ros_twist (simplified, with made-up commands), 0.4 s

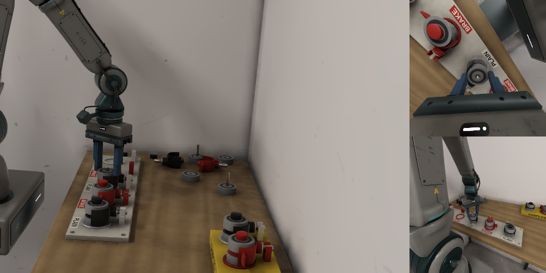R 353 91 66, 1 1 -100, -86 52 0, 49. Camera 534 -1403 543, 4 97 -24, 100 -2 8

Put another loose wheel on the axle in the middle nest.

twist: {linear: {x: 0.002, y: 0.005, z: 0.010}, angular: {x: 0.00, y: 0.00, z: 0.00}}
gripper: {position: 0.060}
